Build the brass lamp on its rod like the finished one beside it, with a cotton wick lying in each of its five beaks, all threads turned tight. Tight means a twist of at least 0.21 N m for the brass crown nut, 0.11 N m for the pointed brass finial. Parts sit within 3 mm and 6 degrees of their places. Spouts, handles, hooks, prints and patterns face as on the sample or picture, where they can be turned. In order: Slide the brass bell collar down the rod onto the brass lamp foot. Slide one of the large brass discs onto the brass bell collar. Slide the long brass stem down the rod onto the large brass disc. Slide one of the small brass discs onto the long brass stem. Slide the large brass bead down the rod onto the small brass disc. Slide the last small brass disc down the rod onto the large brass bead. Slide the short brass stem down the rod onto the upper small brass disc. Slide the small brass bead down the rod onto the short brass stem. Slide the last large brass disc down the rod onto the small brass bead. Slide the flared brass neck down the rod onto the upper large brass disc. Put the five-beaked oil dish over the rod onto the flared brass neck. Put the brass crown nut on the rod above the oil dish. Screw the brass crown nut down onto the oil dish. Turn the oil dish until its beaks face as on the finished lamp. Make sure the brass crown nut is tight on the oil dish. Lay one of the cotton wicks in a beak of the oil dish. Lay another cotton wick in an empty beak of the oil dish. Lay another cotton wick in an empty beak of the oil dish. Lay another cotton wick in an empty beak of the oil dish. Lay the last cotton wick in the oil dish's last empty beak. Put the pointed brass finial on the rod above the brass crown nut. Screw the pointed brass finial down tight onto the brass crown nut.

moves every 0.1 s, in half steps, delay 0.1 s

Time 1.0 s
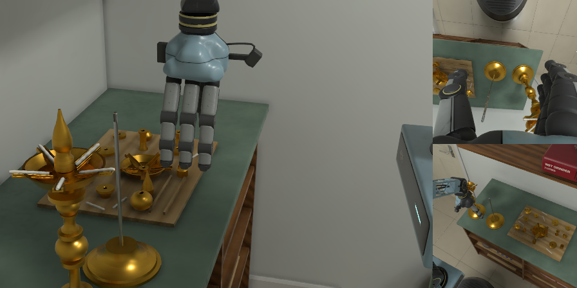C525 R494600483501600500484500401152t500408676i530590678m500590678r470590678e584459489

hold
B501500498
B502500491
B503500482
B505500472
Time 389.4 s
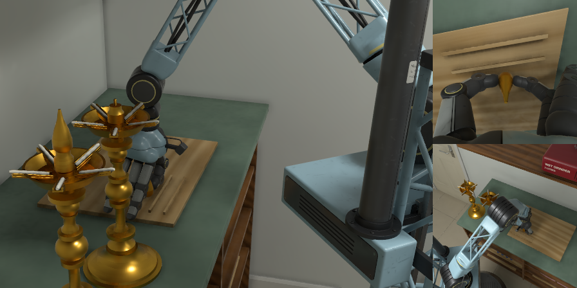C525 R463681571500600500457500410025t500476659i530621660m500525662r470625657e529517563

Rt500506495i500499501m500484490r500493506
Rt500514492i500495504m500481486r500493506
Ri500493506m500483490r500492506
Rt500516494i500492506m500480490r500492506
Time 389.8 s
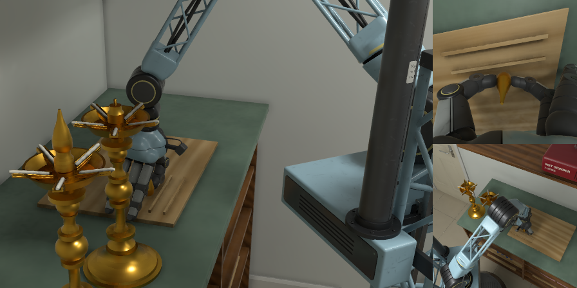C525 R463681571500600500457500410023t500474657i530617664m500521659r470617663e529517563

Rt500515494i500493505r500492506
Rt500514494i500495503r500492505
Ri500498501m500478488r500492505
R501498501i500499501r500492505
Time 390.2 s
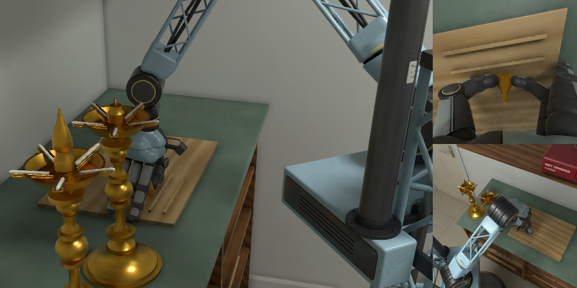C525 R463681571500600500457499410023t500475657i530608670m500521660r470610668e529517564

R501494501r500492505
R501486501r500492505
R501472501r500492505
R503454497501496499500r500493504
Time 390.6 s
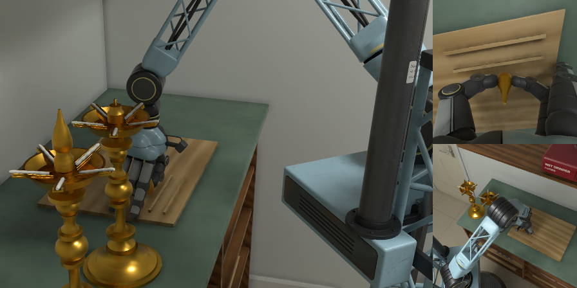C525 R463678571500600500457500410023t500475657i530608671m500521660r470602673e531515563

R510434490500490500500
R520418483500484500500
R529406475500474500500
R534400467500468500500
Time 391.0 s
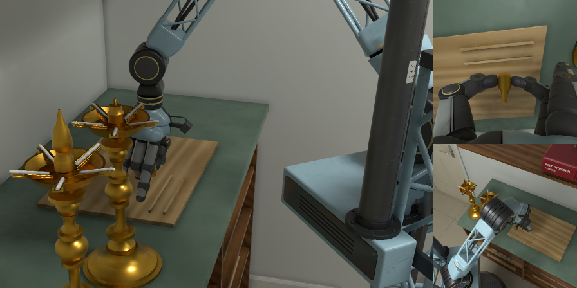C525 R467662568499600500468500405023t500475657i530608671m500521660r470597676e542505559

R534398464500466500500
R535398461499466499500
R533400459500466497500
R528400457499466499500
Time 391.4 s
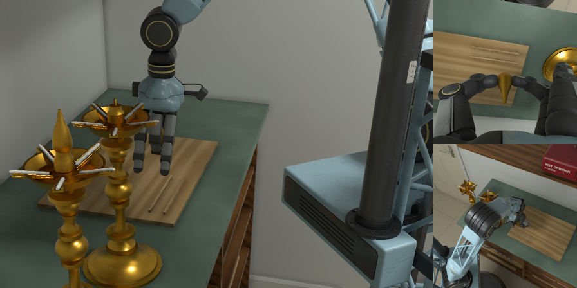C525 R474641560499600501493501400023t500475657i530608671m500521660r470597676e559492550

R525400454499466499500e565456437
R519400451499466499500
R512400446499466499500
R502402445499466499500
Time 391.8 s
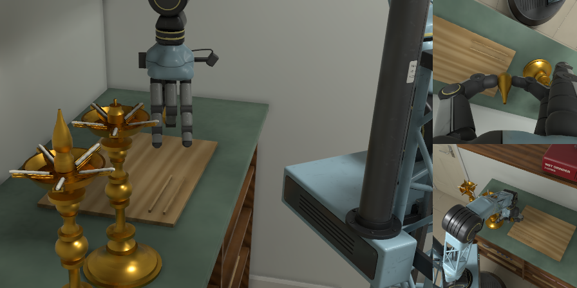C525 R479620549499600500518500402023t500475657i530608671m500521660r470597676e573484536

R494404442499466499500
R487408435499466499500
R478414429499464499500
R469426422500464500500
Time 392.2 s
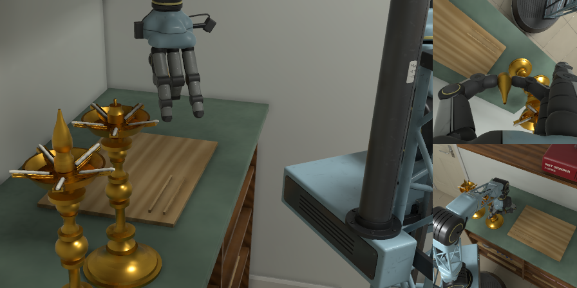C525 R477600536500600500542500409023t500475657i530608671m500521660r470597676e580480525

R456438417500464500500
R450452414499466499500
R447466417499468499500
R449476424499470499500
